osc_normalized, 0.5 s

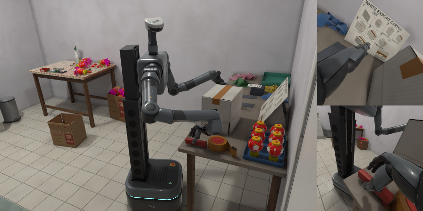R 321 -339 55, -46 10 -88, -13 97 18, 43, tips 17 17 124, 26 76 125, 6 76 124, -15 76 121. L 594 161 139, -2 -90 -43, -97 -9 23, 28, tips 58 -103 74, 33 -143 96, 6 -153 101, -22 -144 97. Base. Camera 325 -1570 820, -15 90 -40, 99 14 -5

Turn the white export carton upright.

[0.209, 0.238, 0.300, 0.473, -0.166, -0.424, 0.18, 0.001, 0.007, 0.000, -0.003, -0.004, 0.000, 0.000, -0.005, 0.000, 0.000, 0.000, 0.000, 0.000, 0.000, 0.000, 0.000, 0.000, 0.000, 0.41, 0.000, 0.000, 0.000, 0.000, 0.000, 0.000, 0.000, 0.000, 0.000, 0.000, 0.000, 0.000, 0.000, 0.000, 0.000]
